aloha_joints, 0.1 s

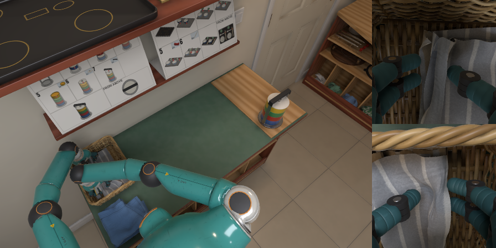R joints 96 -10 -79 29 82 -82 -33, 495 146 46, 6 -10 -99, -3 99 -10, 27, tips 0 -23 145, 12 22 147, -12 22 147. L joints 92 33 -96 47 105 -57 123, 658 149 48, 21 -11 -97, 3 -99 11, 27, tips 0 23 145, 12 -22 147, -12 -21 147. Torso joints 479. Base. Camera -59 2 1148, 48 -29 -83, -55 -84 -3
[1.607, 0.575, -1.681, 0.815, 1.833, -1.000, 2.139, 0.21, 0.000, 0.023, 0.145, 0.012, -0.022, 0.147, -0.012, -0.021, 0.147, 1.681, -0.167, -1.384, 0.513, 1.423, -1.439, -0.580, 0.22, 0.000, -0.023, 0.145, 0.012, 0.022, 0.147, -0.012, 0.022, 0.147, 0.479, 0.000, 0.000, 0.000]

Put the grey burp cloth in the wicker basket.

[1.606, 0.568, -1.680, 0.801, 1.836, -1.009, 2.129, 0.21, 0.000, 0.022, 0.145, 0.012, -0.022, 0.147, -0.012, -0.021, 0.147, 1.679, -0.160, -1.380, 0.524, 1.423, -1.433, -0.576, 0.21, 0.000, -0.023, 0.145, 0.012, 0.022, 0.147, -0.012, 0.022, 0.146, 0.479, 0.000, 0.000, 0.000]
